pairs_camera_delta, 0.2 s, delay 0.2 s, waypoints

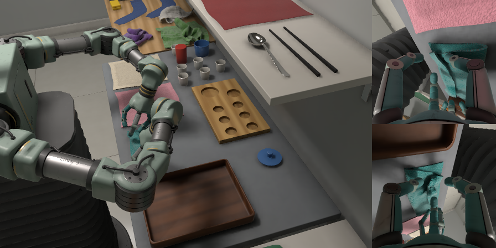R -136 115 1177, -35 63 70, -89 -45 -4, 50, tips 0 -33 146, 29 17 147, -29 17 147. L -200 17 1322, -39 82 41, 80 8 60, 50, tips 0 33 147, 28 -16 147, -29 -17 147. Base. Camera 899, -6 -76 -65

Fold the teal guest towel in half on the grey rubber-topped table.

R: position x=-3 y=+3 z=+5 rotation rx=+0.0 ry=-4.6 rz=-2.4 grip=+2 thumb thumb_x=+0 thumb_y=-1 thumb_z=+1 index index_x=+0 index_y=+0 index_z=+0 middle middle_x=+1 middle_y=+0 middle_z=+0 | L: position x=-1 y=+0 z=+1 rotation rx=+0.3 ry=+2.8 rz=+2.3 grip=-1 thumb thumb_x=+0 thumb_y=+0 thumb_z=+0 index index_x=+0 index_y=+0 index_z=+0 middle middle_x=+0 middle_y=+0 middle_z=+0 | base forward=+0 left=+0 turn_left=+0.0
